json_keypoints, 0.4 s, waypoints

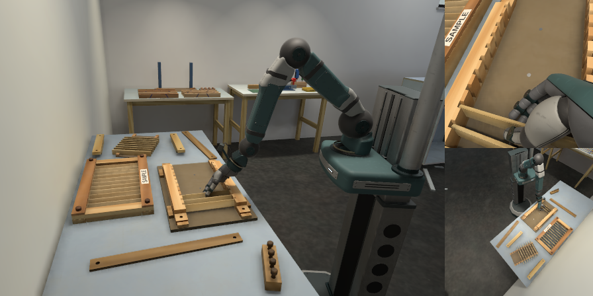R 583 71 37, 50 63 -59, 27 -76 -58, 10, tips 15 33 124, 21 60 125, 5 56 124. Base. Camera 526 1044 617, 1 -93 -37, -100 -3 5
{"arm": {"points": [522.9, -4.4, 108.4, 578.9, 82.8, 46.1, 587.1, 59.9, 28.6], "thumb": [14.6, 33.1, 124.4], "index": [21.1, 59.9, 125.2], "middle": [4.8, 56.2, 123.6]}, "base": [0.0, 0.0, 0.000]}

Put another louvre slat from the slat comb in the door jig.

{"arm": {"points": [524.3, -9.7, 119.6, 579.6, 79.8, 59.1, 589.4, 52.1, 37.9], "thumb": [15.5, 32.9, 124.5], "index": [21.1, 61.1, 125.2], "middle": [3.7, 67.0, 126.1]}}
